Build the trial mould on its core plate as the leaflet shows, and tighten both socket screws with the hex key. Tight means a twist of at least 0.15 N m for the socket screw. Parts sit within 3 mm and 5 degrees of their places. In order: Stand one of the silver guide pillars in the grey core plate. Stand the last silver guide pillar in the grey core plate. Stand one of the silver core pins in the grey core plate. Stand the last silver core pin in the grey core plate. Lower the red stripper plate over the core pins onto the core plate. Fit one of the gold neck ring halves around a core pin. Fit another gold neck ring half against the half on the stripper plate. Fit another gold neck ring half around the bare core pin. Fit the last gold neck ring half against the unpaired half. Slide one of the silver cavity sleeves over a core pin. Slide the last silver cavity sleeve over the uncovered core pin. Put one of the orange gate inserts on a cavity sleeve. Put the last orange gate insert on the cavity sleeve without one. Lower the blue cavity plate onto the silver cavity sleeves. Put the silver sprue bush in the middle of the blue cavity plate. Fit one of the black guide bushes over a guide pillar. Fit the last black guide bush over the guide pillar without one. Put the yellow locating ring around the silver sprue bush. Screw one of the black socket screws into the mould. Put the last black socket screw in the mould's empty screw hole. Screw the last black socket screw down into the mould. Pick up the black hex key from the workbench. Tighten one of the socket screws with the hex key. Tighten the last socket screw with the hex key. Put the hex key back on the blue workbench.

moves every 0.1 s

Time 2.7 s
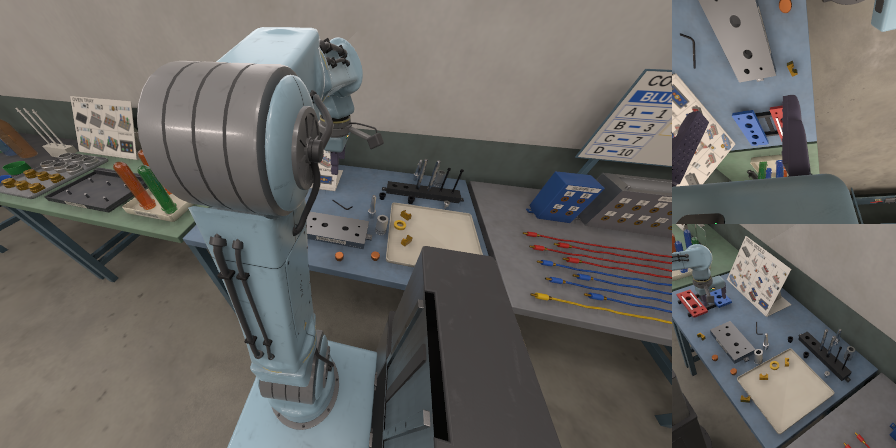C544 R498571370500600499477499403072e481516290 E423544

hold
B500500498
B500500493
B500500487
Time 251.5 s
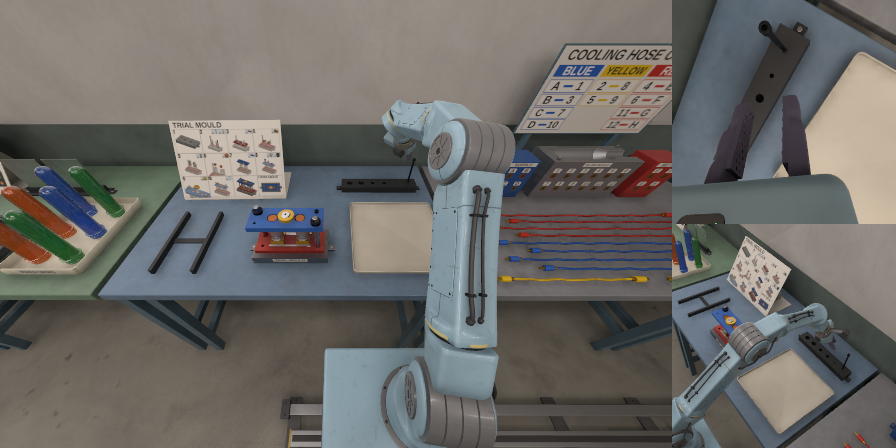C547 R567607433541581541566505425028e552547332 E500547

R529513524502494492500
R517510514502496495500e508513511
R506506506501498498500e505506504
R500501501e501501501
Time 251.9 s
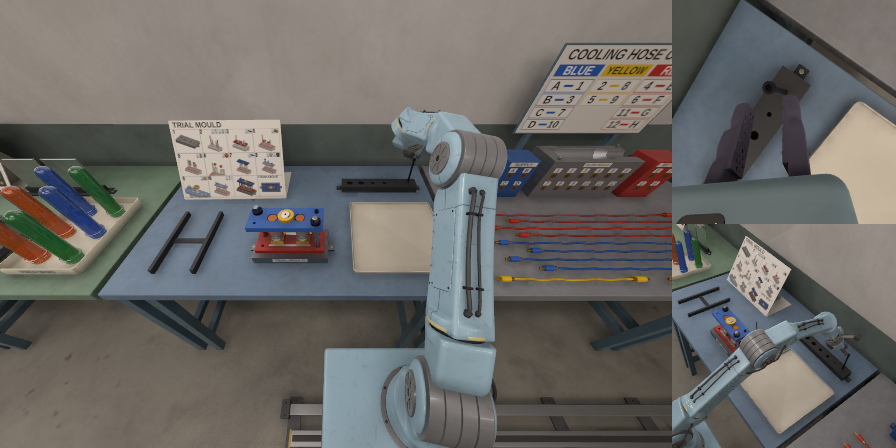C547 R576611440545577546571500430028e555552337 E500547

hold
hold
R503508506
R507515511500500499500
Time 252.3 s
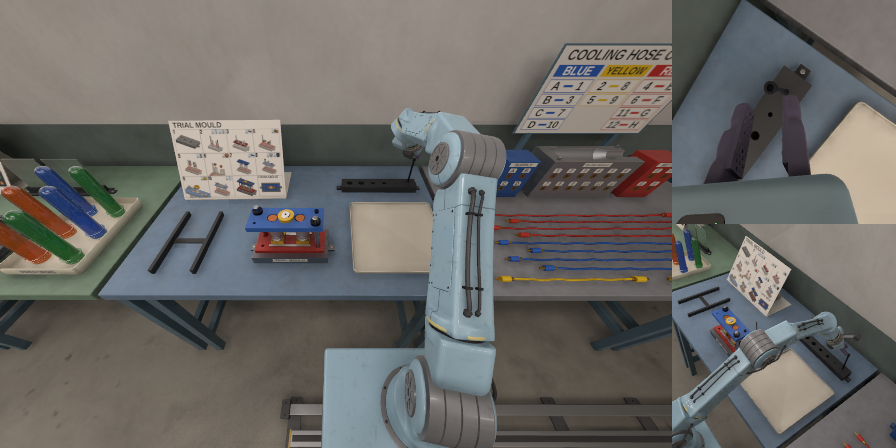C547 R576612441545577546571500430028e556554338 E500547

R509517512
R507512509500500500487
R502507506
R498503504
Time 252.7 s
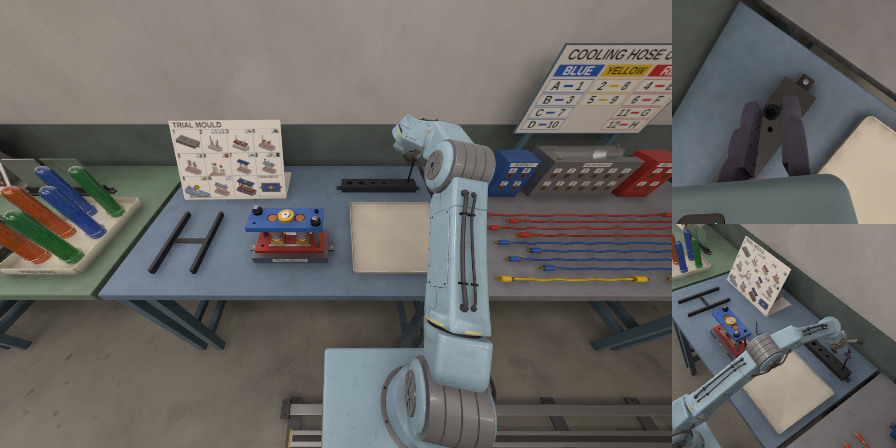C547 R579618445545577545571500430015e557559342 E500547

R497500502
R499500501
hold
R500500500500500500486
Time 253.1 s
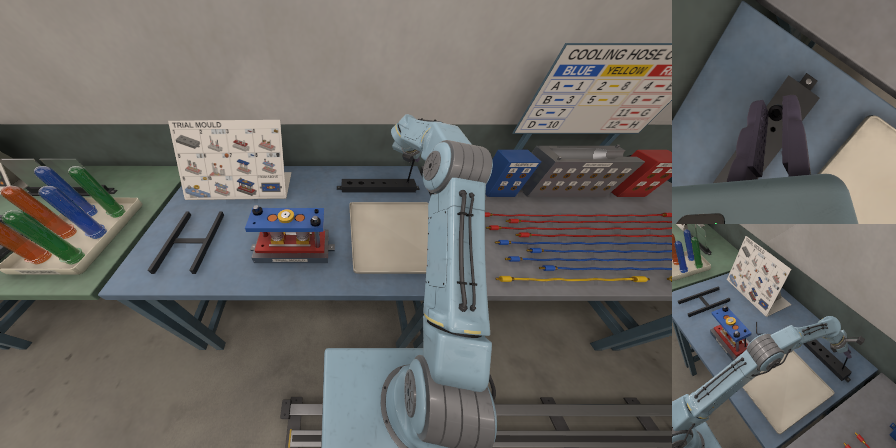C547 R578618446545577546571500430015e556560343 E500547

hold
hold
hold
hold
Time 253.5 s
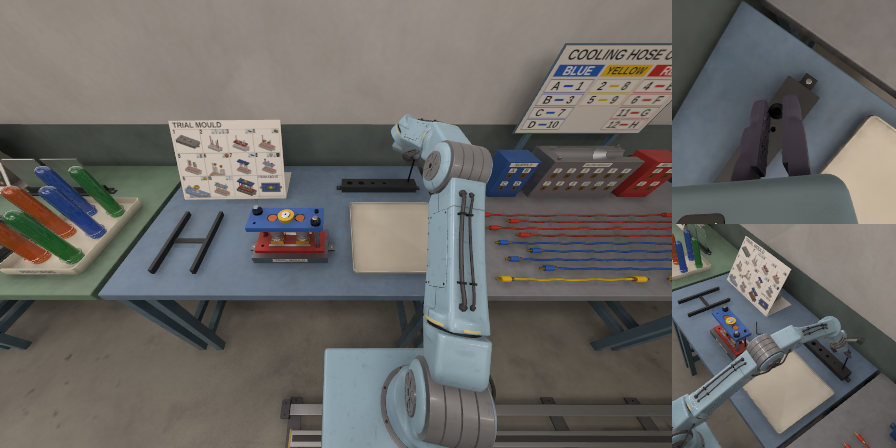C547 R578618446545577546571500430012e556560343 E500547

hold
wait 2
R500489500
R499477500
R496462497
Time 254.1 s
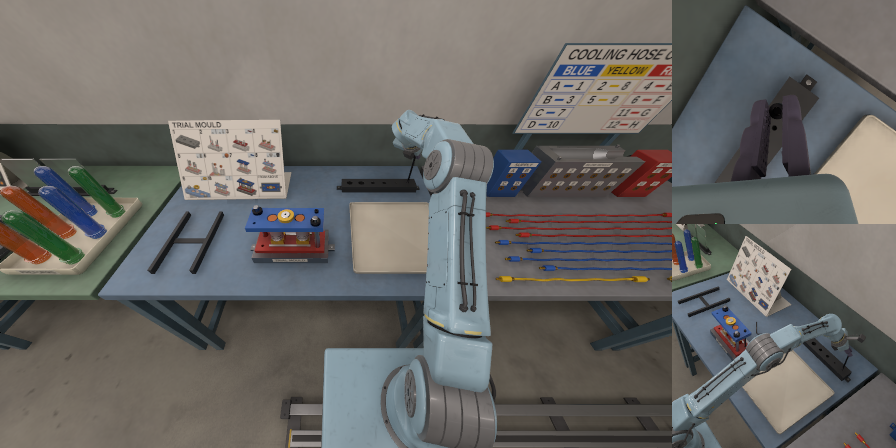C547 R578613446545577545571500430012e556559342 E500547

R490454494
R477452485
R463459476
R455467470
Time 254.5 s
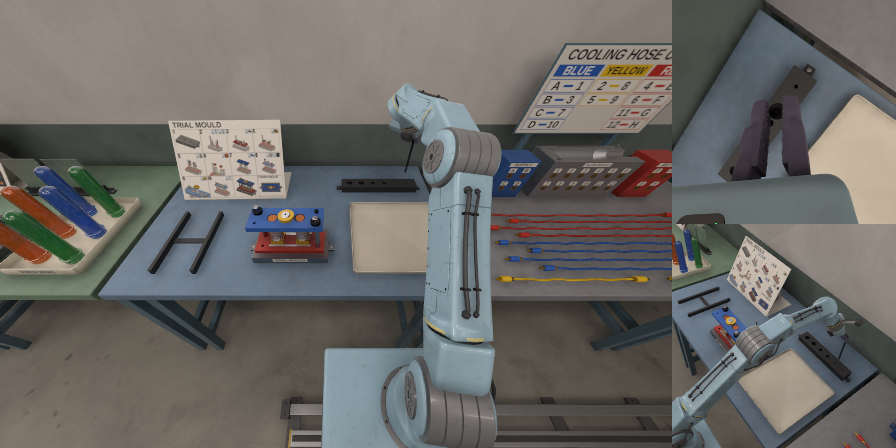C547 R569594440545576546571500430012e551549335 E500547

R450474467
R448480466
R447483465
R447486465e482480474
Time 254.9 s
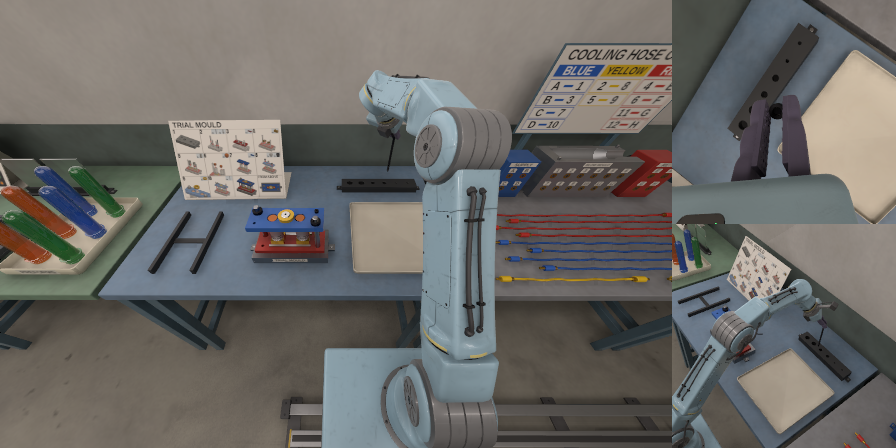C547 R546584425545576546571500430012e540536322 E500547

R447489465e483484476
R446491465
R445491465
R445492464
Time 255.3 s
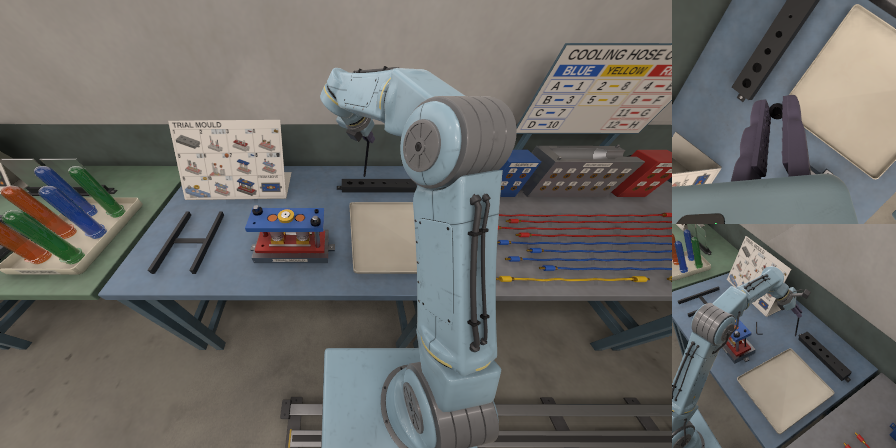C547 R522579410546576546571500430012e532530312 E500547

R445494464
R446495465
R445496465
R446496464
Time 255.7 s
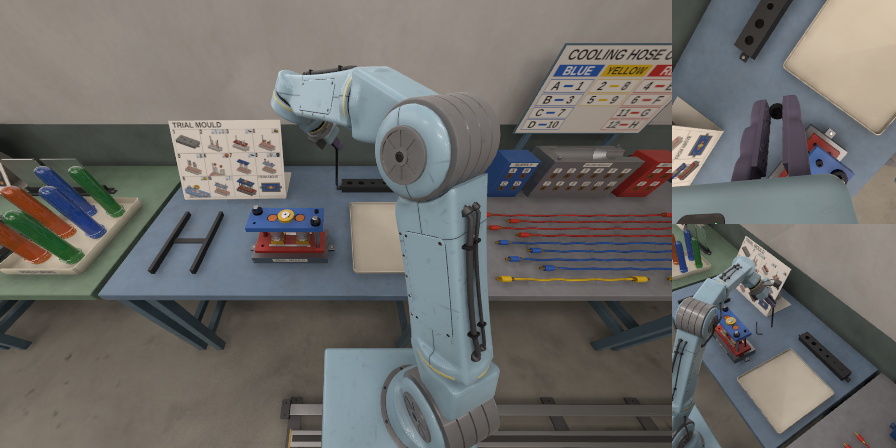C547 R498577394546576546571500430012e523528305 E500547

R446498464
R446498465500501500500
R446499466
R445500464
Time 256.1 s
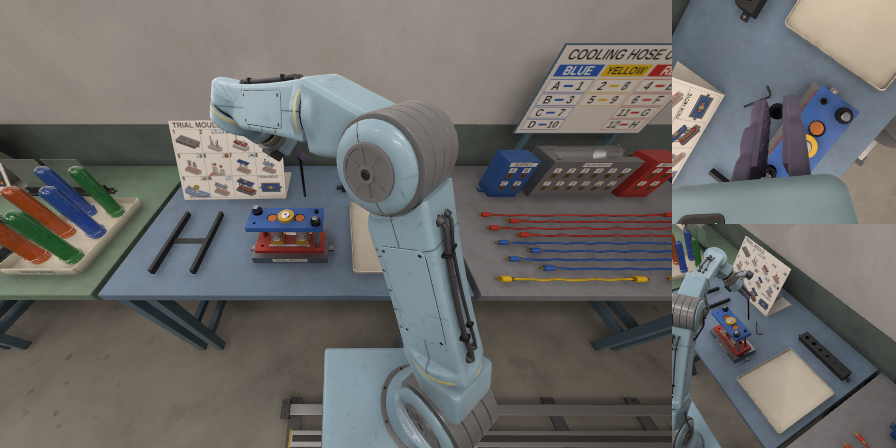C547 R474576378546576546571500429012e512529301 E500547

R446501465
R446503465
R448505466
R459506473
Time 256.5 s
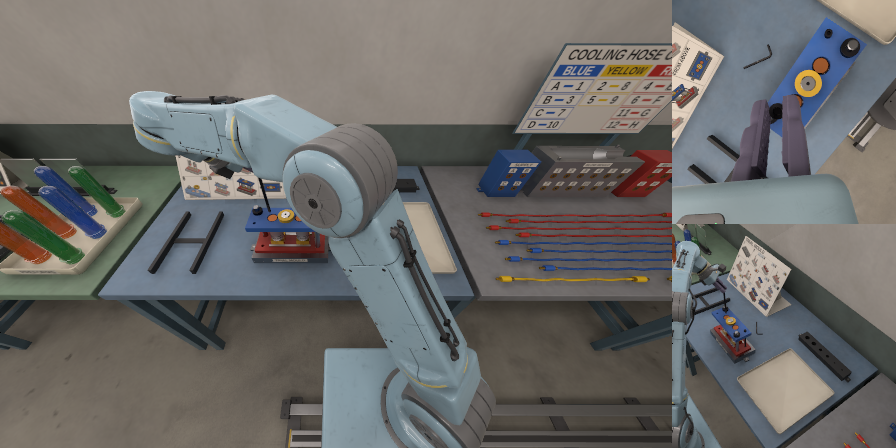C547 R450577363546576546571500429012e497535298 E500547

R471508481
R484506490500500501500
hold
hold
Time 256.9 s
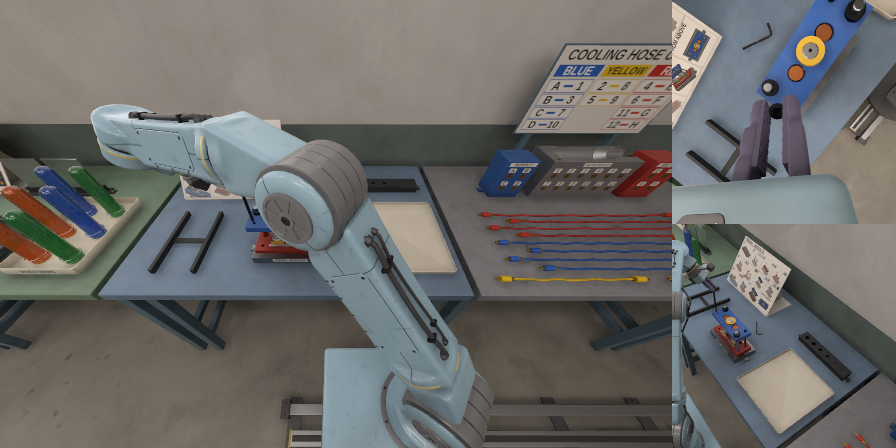C547 R442579358546576546570500429012e492538297 E500547

hold
hold
R500501501
R499503502500500499500
R499504502500501499500
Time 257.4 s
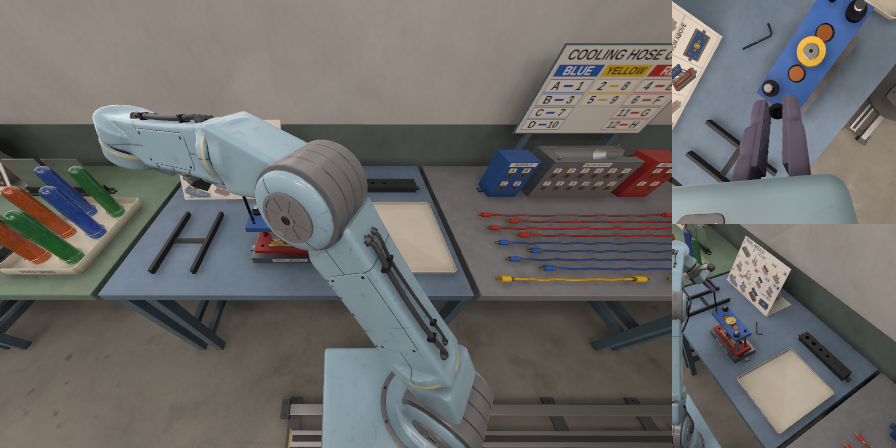C547 R442580358546576546571500429012e491538297 E500547

R499505502
R499505502
R500506501
R500506500
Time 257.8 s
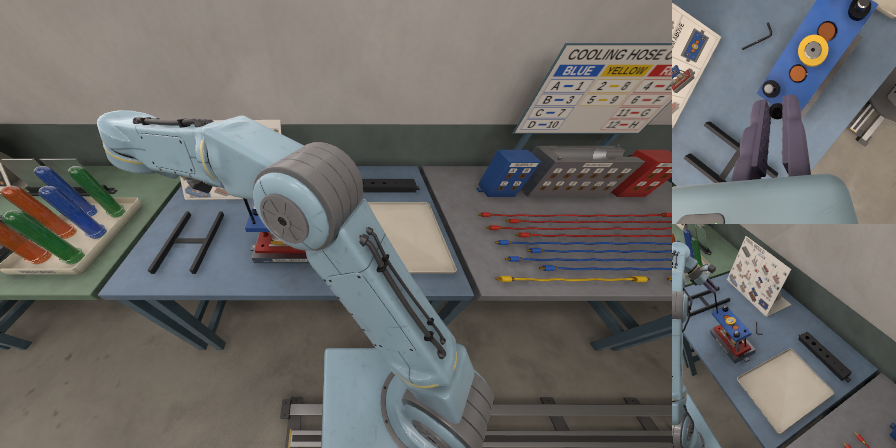C547 R442582359547576545570500429012e491539298 E500547

R500505500
R500504500
hold
hold
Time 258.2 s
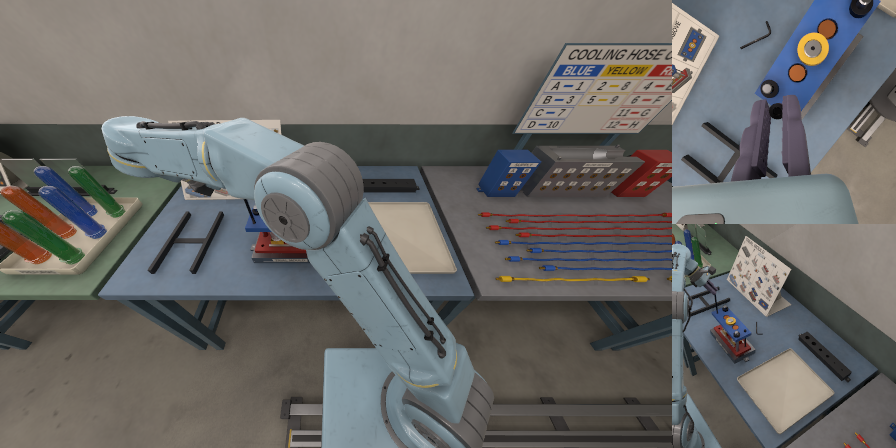C547 R442584359547576545570500429012e491539298 E500547

R500509500e501502506
R500519500
R500525501
R499526499
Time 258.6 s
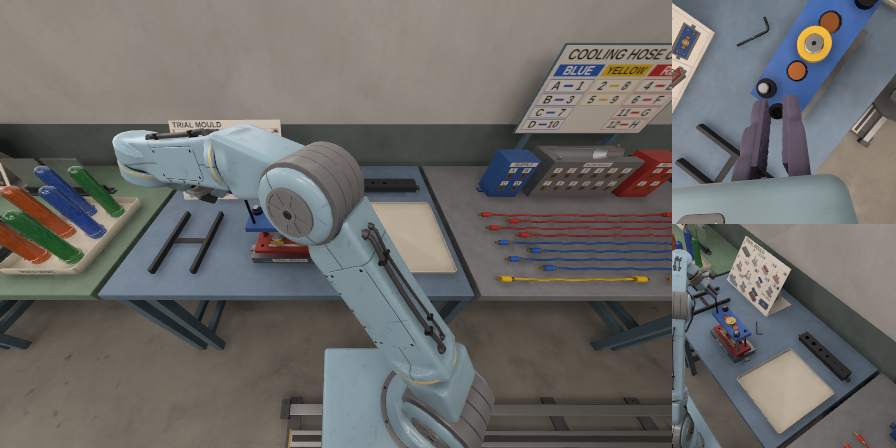C547 R442590359547576545570500429012e491540301 E500547

R500528500
R500528500
R500527500
R500525499
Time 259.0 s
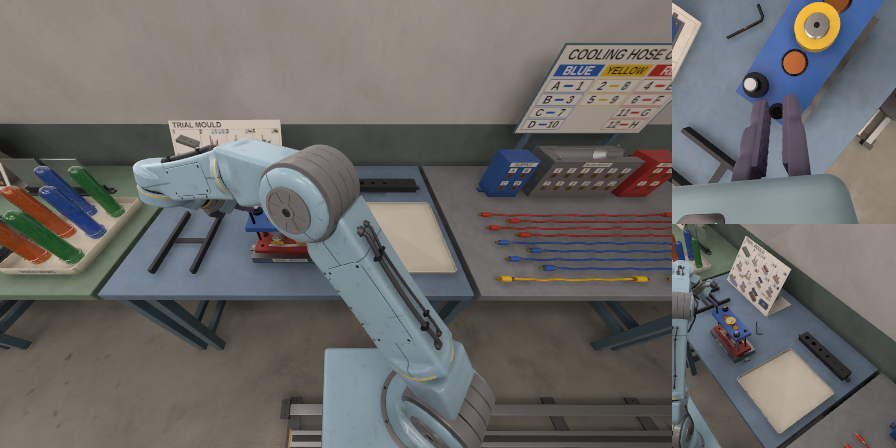C547 R442603359547576545570500429012e490542303 E500547

R500520499
R500516500
R500514500
R500513500
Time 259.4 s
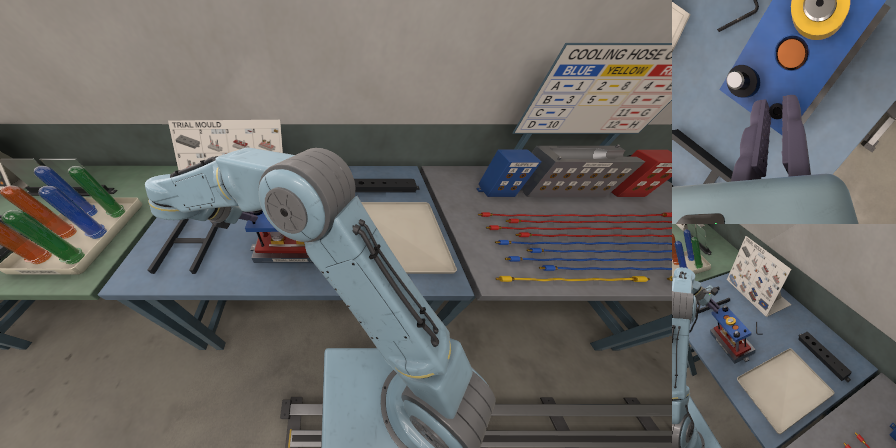C547 R442610359546576545570500429012e489544305 E500547

R500509500
R500505500
hold
hold
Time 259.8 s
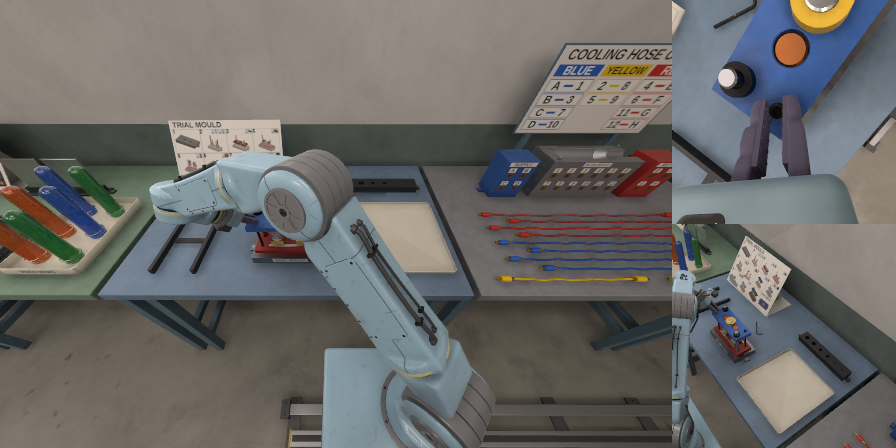C547 R442613359546576545570500429012e489545306 E500547

R501501499499500500514
hold
R500500500
R499499500500500500489
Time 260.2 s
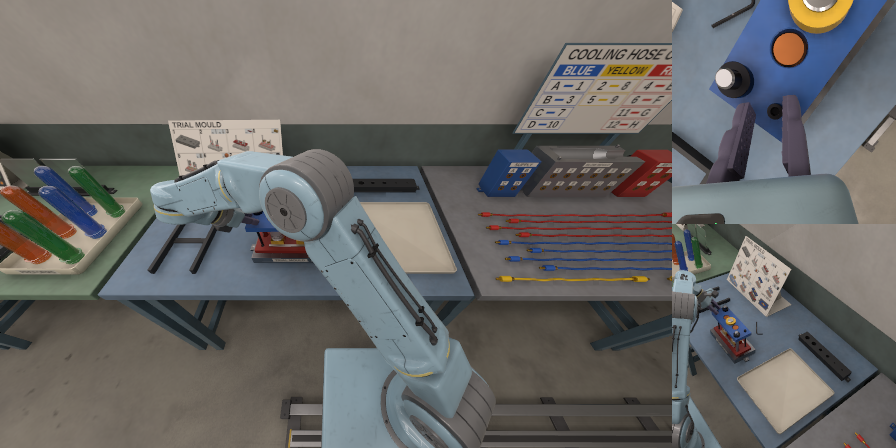C547 R442613359546576545570499429026e489545306 E500547

R500499500499500501500
R500500500491500509500
R500501499483500518500
R500501500479500521500
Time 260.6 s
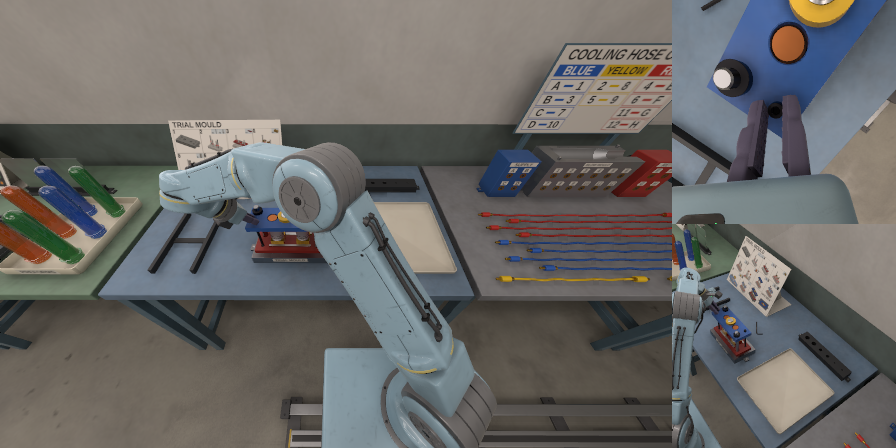C547 R442614359536587534570499429014e494543309 E500547

R498501499478500522500e536496526
R498501499478500522500
R499500498479501521500
R499500499487501514500
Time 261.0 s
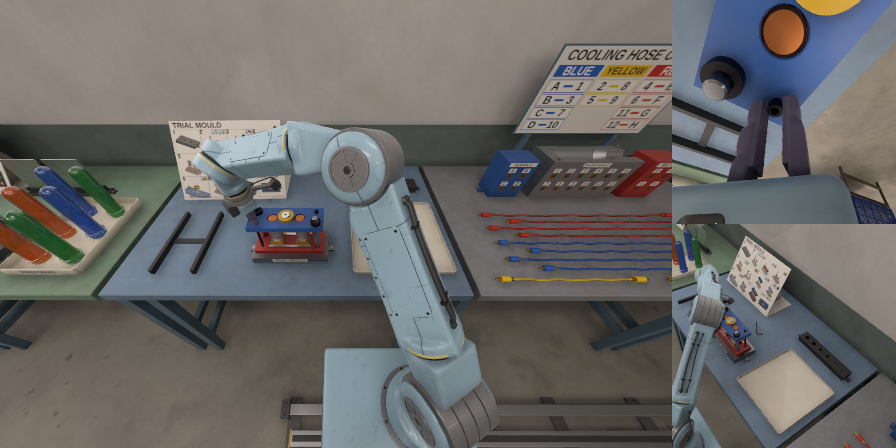C547 R441614358505600504570499428014e509543320 E500547

hold
hold
hold
hold
hold
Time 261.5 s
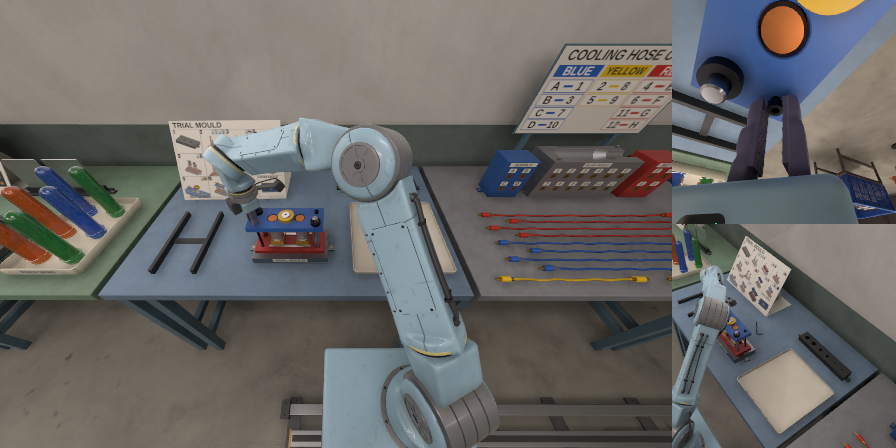C547 R441614358500600500570500428014e511543321 E500547

R497500498
R496500495500499500500
R498501494
R503501496
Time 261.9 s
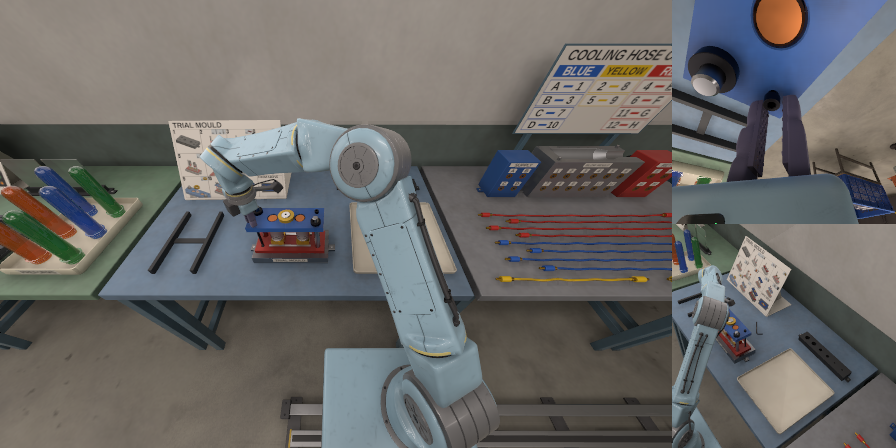C547 R440614356500600500570500429015e511543321 E500547

R508500503
R511500509
R507501511
R498501507
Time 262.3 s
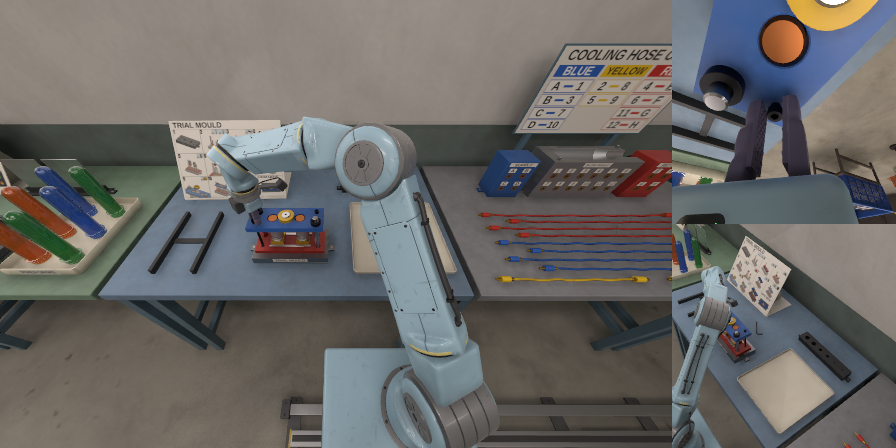C547 R442614359500600500570500429015e512543322 E500547

R491501499
R488500493
R492500491
R500500493
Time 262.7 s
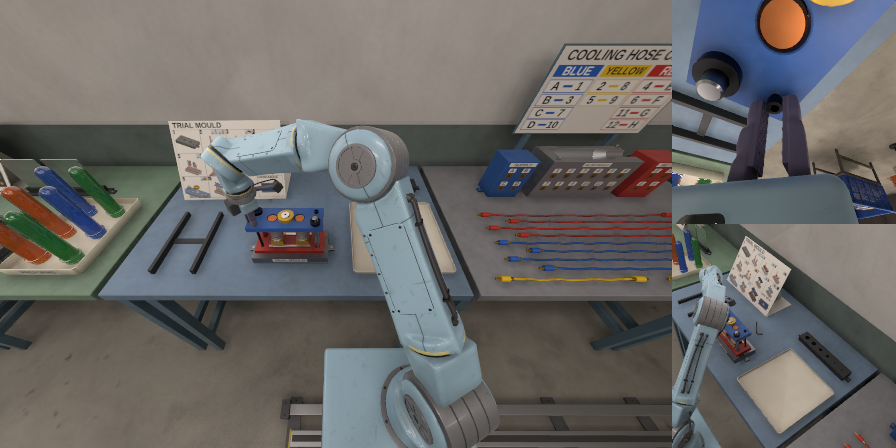C547 R440615357501600500570499429014e510543321 E500547

R508500501
R511500509
R507501511
R499501508
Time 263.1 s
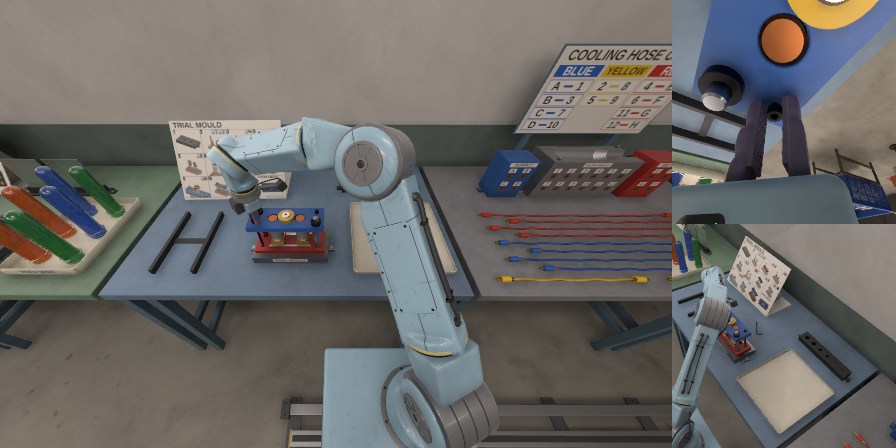C547 R442615359500600500570500429015e512543322 E500547

R491500499
R488500493
R492500491
R500500493
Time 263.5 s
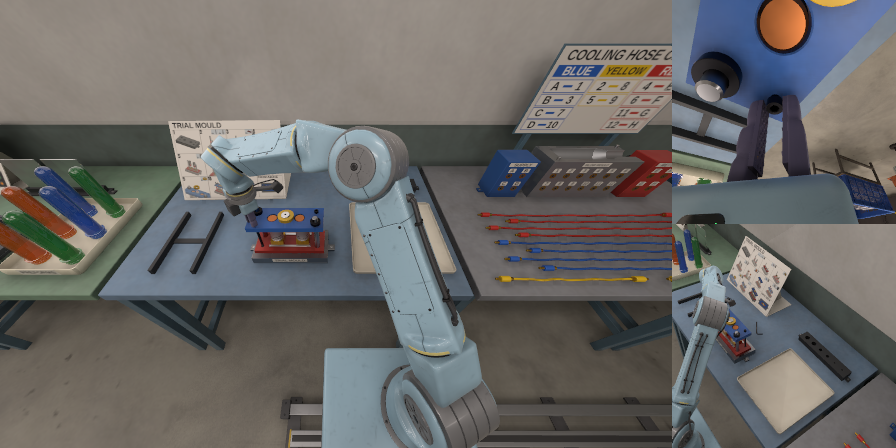C547 R440615357501600500570499429014e510543321 E500547

R508500501
R511500508
R507500511
R498500508
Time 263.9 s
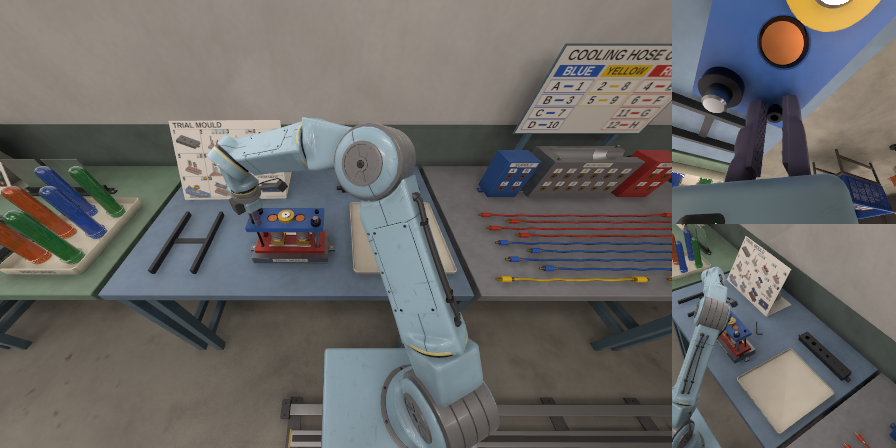C547 R443615359500600500570500429015e512543322 E500547

R491500499
R488500492
R492500491
R500500493
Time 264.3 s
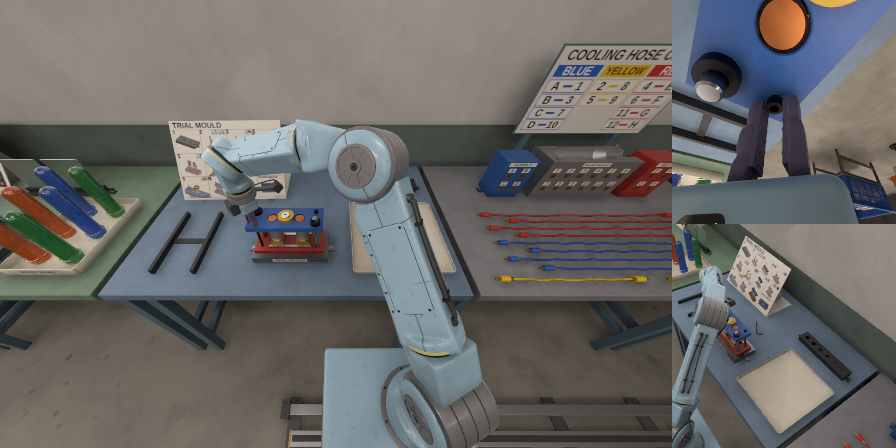C547 R440615357501600500570499429014e510543321 E500547

R508500501
R511500508
R506500510
R499500508
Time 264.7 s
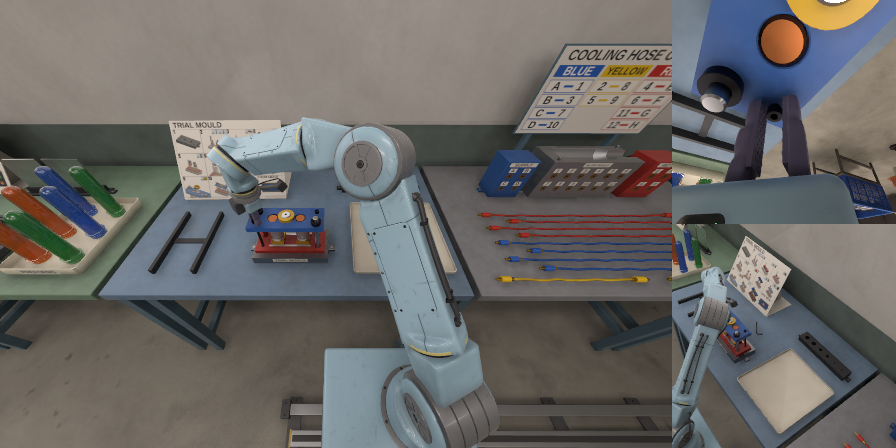C547 R442615359500600500570500429015e512543321 E500547

R492500500
R488500493
R492500491
R500500493
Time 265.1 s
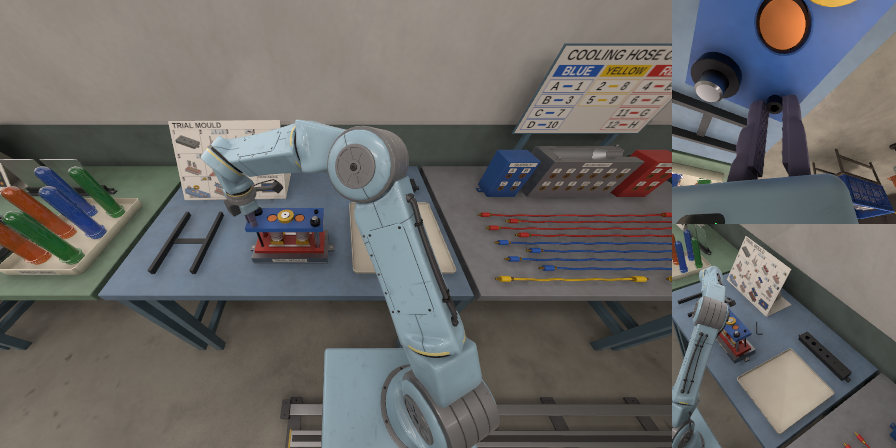C547 R440615357501600500570499429014e510543321 E500547

R509500501
R511500508
R506500510
R498500508
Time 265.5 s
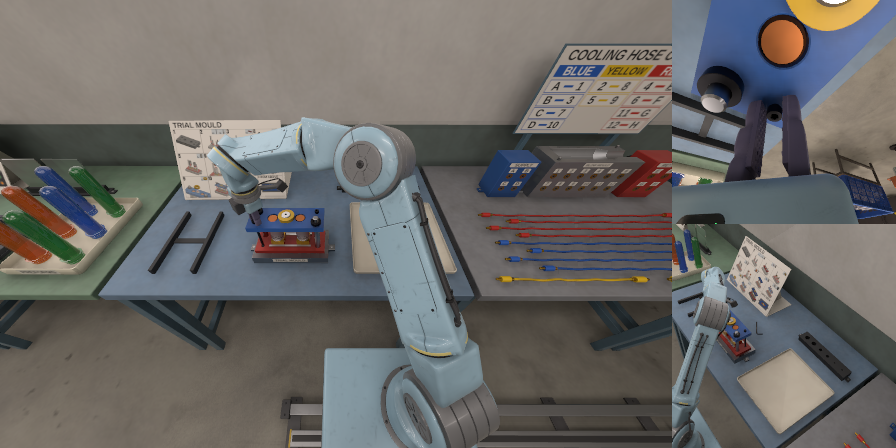C547 R443615359500600500570500429015e512543321 E500547

R491500499
R488500492
R491500490
R500500493
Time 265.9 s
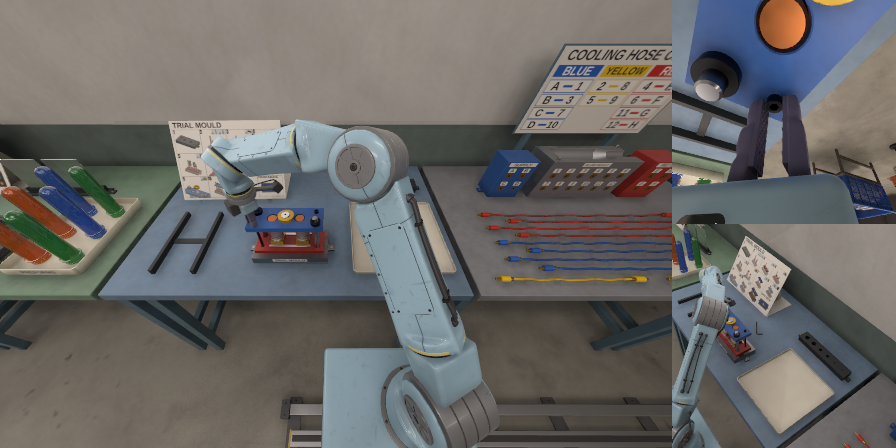C547 R440615357501600500570499429014e510543321 E500547

R509500501
R512499509
R506500511
R498500507
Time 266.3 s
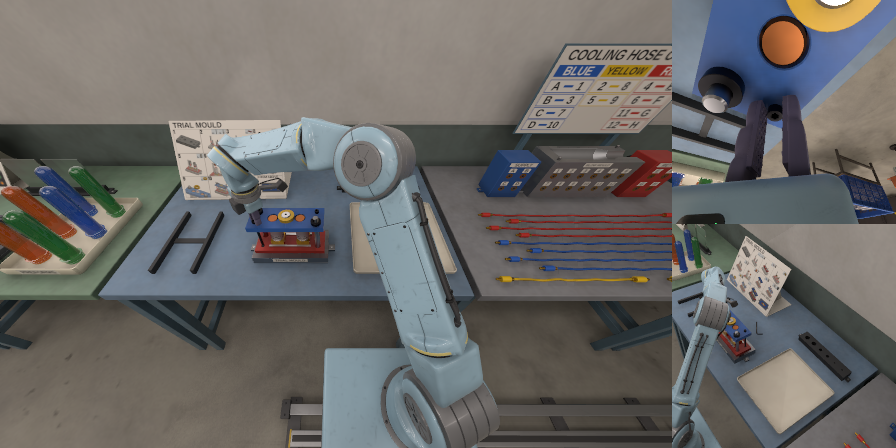C547 R442615359500600500570500429015e512543321 E500547

R491500499
R488500493
R491500490e499500498
R500500493
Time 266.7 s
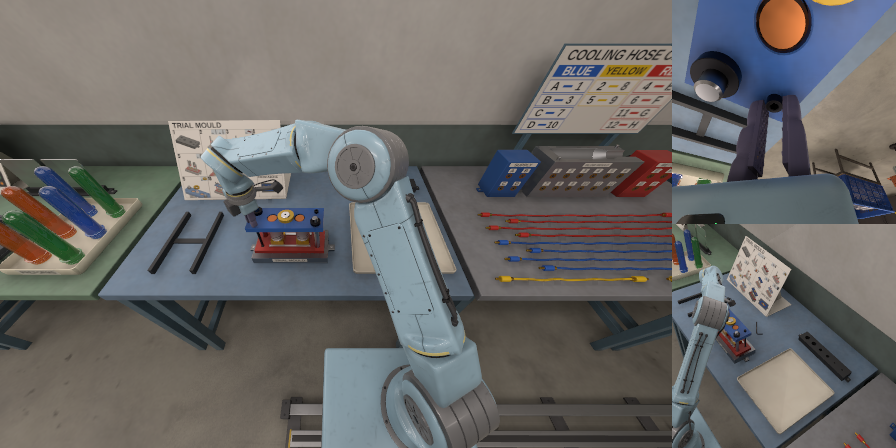C547 R440615357501600500570499429014e510543321 E500547

R509500502
R511499508
R506500510
R498500507
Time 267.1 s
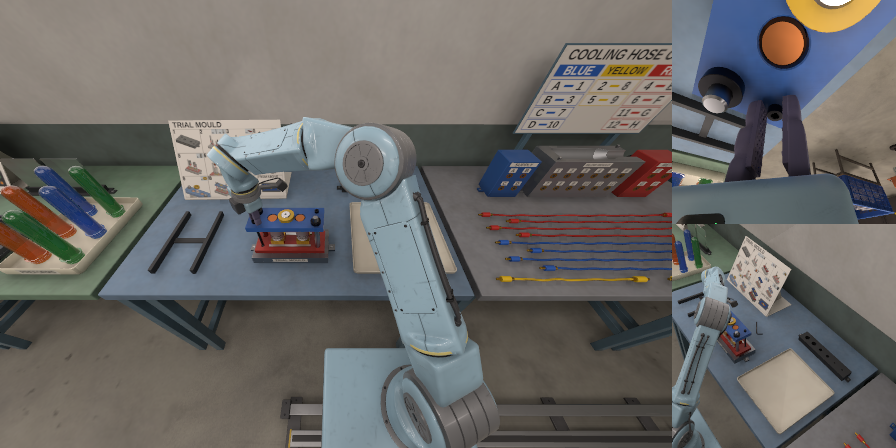C547 R442615359500600500570500429015e512543322 E500547

R491500499
R488500493
R492500491
R500500493
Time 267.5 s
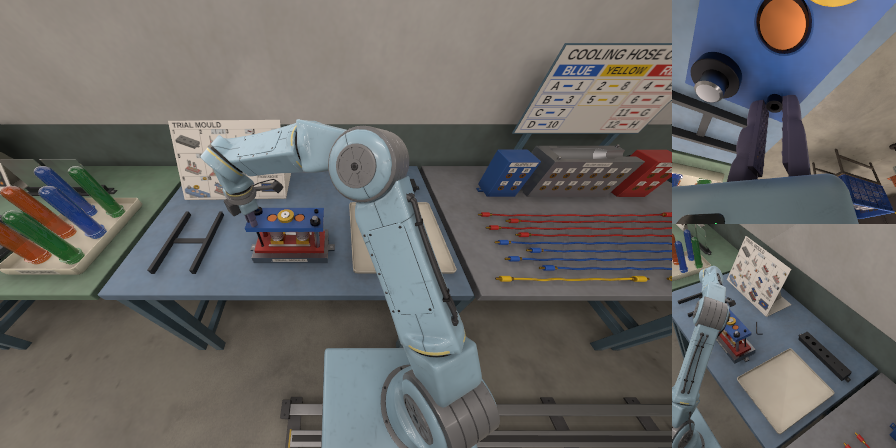C547 R440615357501600500570499429014e510543321 E500547

R508500501
R512499508
R508500508
R501500504
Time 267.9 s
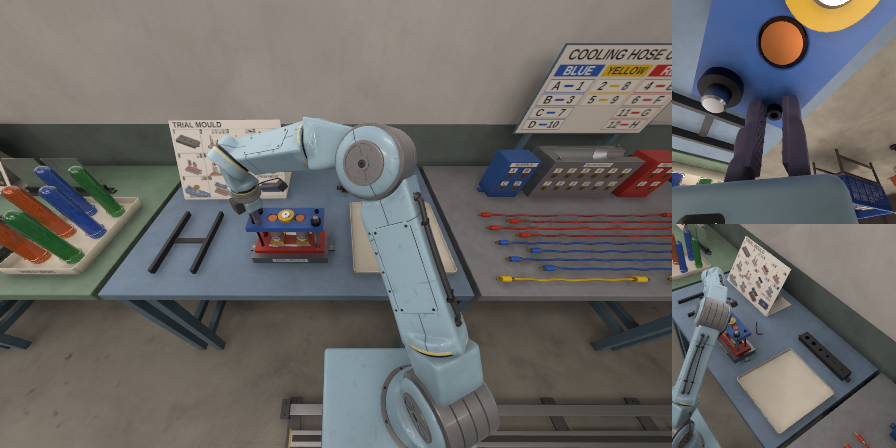C547 R443615359500600500570500429016e513542321 E500547

R497500499
R495500496
hold
hold
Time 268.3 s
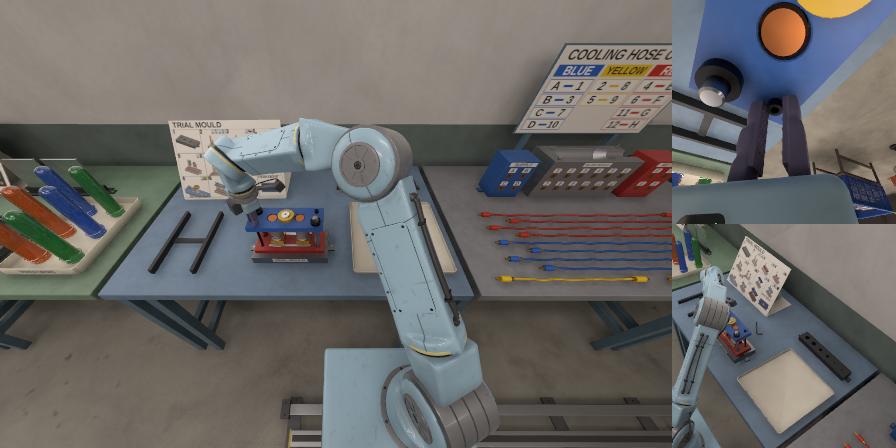C547 R441615358500600500570500429014e511543321 E500547

hold
hold
R497500497
R495500494
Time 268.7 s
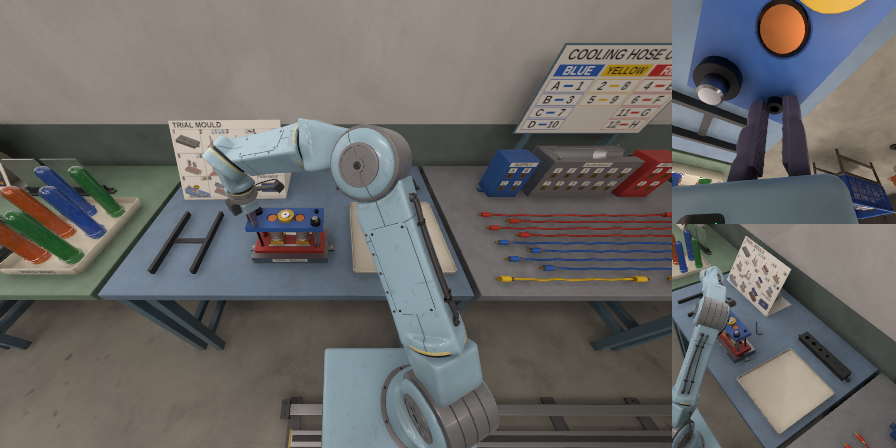C547 R440615357500600500570500429014e511543321 E500547

R497500494
R502500497
R508500503
R511500508500501500500
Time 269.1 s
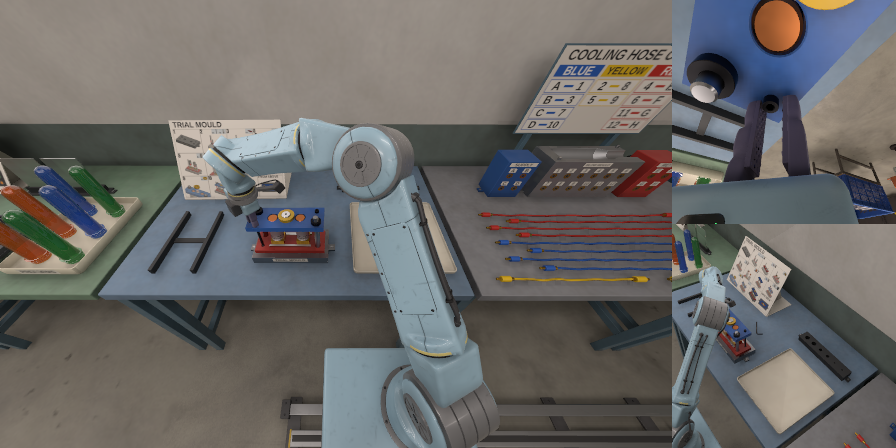C547 R442615357500600500570500429017e512542321 E500547

R506500510500501500500
R498500507
R491500500
R488500493
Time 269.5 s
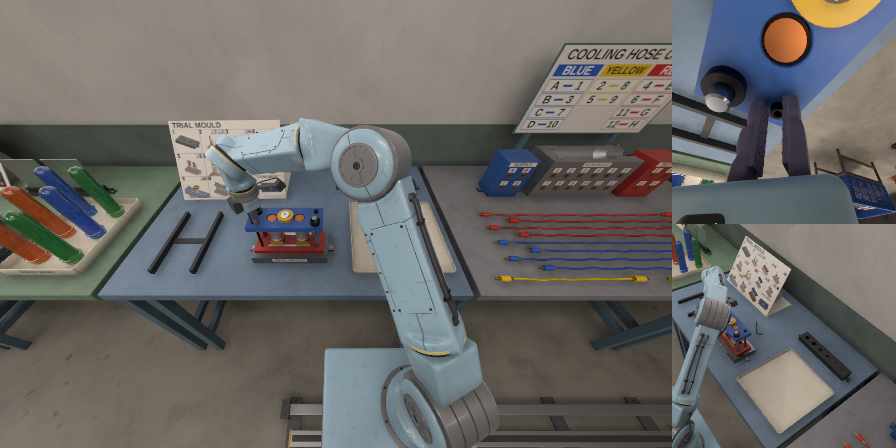C547 R441615359501600499570499428014e511543322 E500547

R492500491
R500500493
R508500501
R511500508
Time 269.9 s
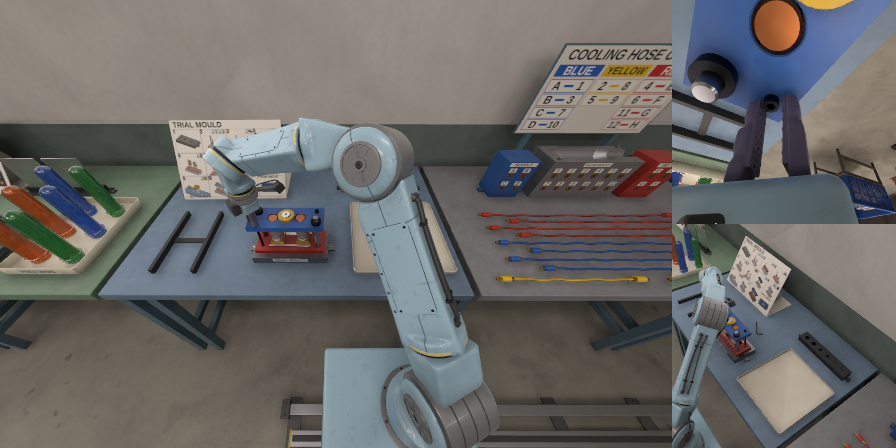C547 R442615357500600500570500429016e512542321 E500547

R506500510
R499500508
R491501499
R488501493
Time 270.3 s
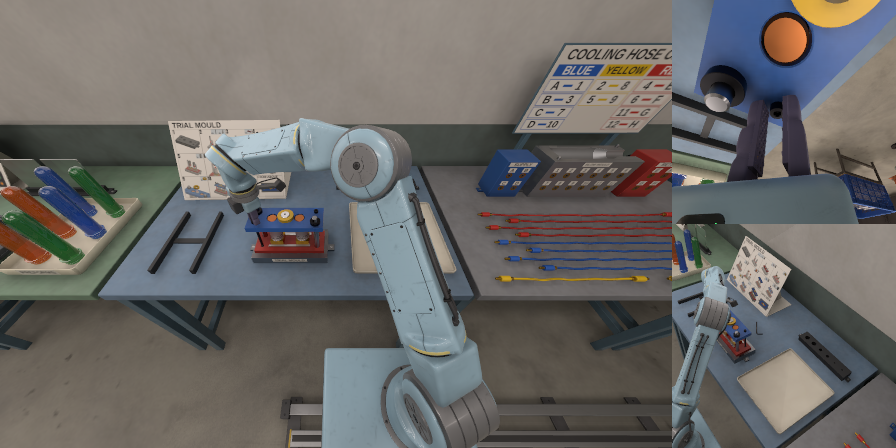C547 R441615359501600500570499428014e511543322 E500547

R490500493
R496500496
R502500501
R505500504
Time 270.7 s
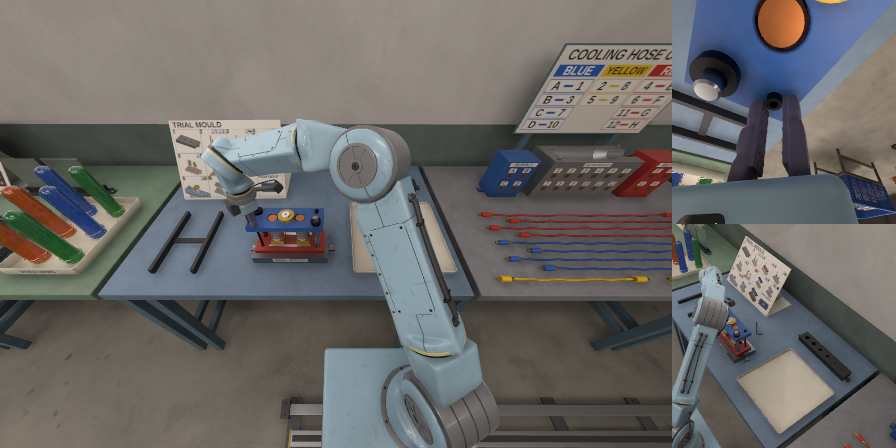C547 R440615357500600500570500428014e511543321 E500547

hold
R501500501
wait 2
R500500500500500500507
hold
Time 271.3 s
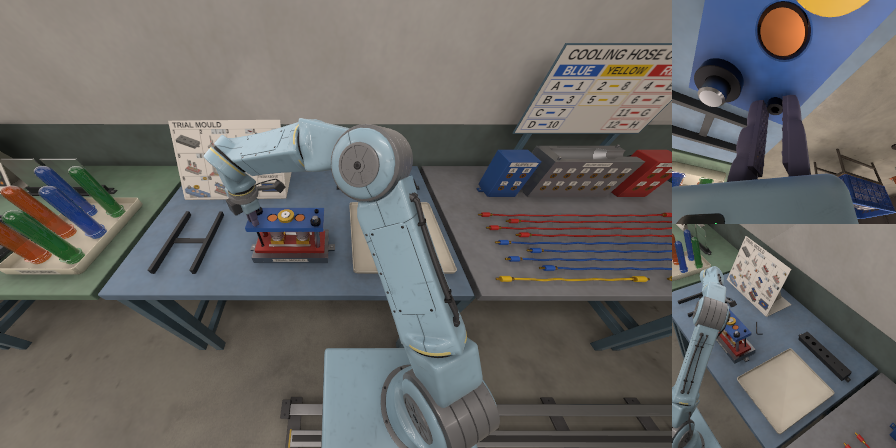C547 R441615358500600500570500428014e511543321 E500547

hold
hold
R501498500
R502496499
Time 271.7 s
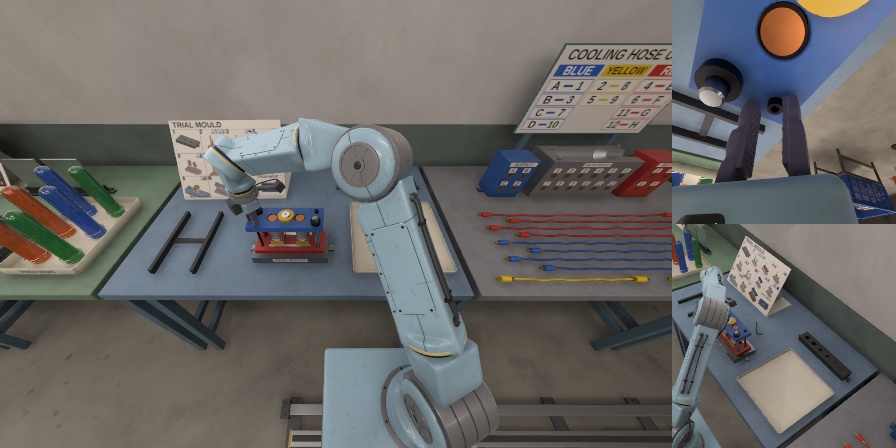C547 R441614358500600500570500428021e511543321 E500547

R502490498500501500500
R501481500500504500500
R501478504501512501500
R503483509501523502500
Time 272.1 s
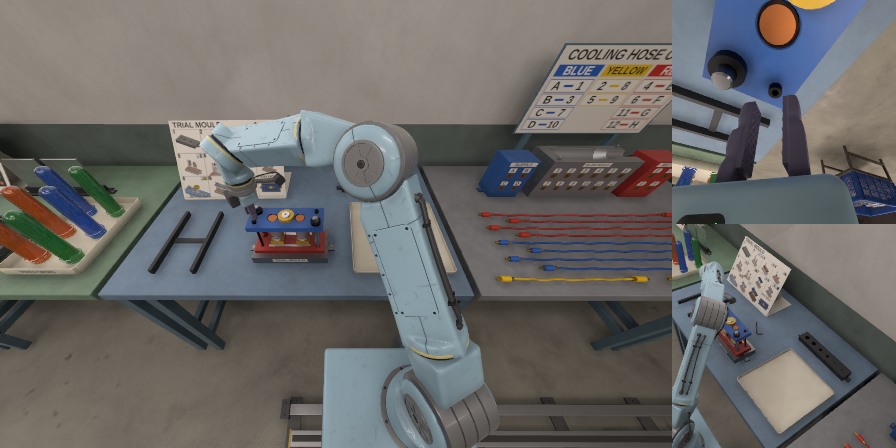C547 R442608358499600501563501423021e512540318 E500547

R504489512501530503497
R504494513500533503500
R504496513500534504500
R504497514500534504500
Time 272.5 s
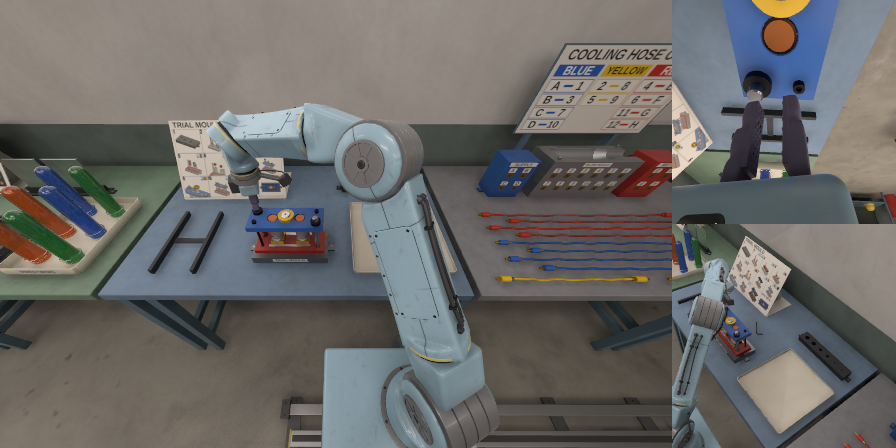C547 R444604364495600503519504402018e513539317 E500547

R504498513500534504500e503499501
R504499513499534504500
R504500513499533504500
R503500513499533505500
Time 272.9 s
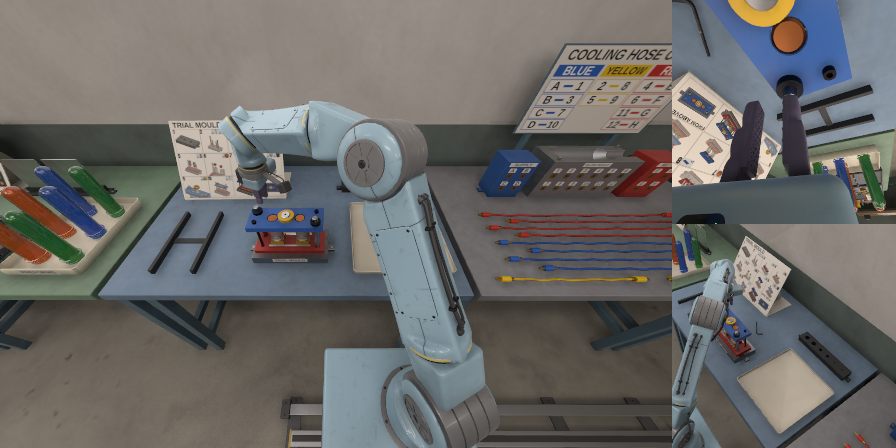C547 R446604370491599506467503406018e513539317 E500547

R504500512498533505500
R505501513498533505500
R504502514498534505500
R504502513497534505500
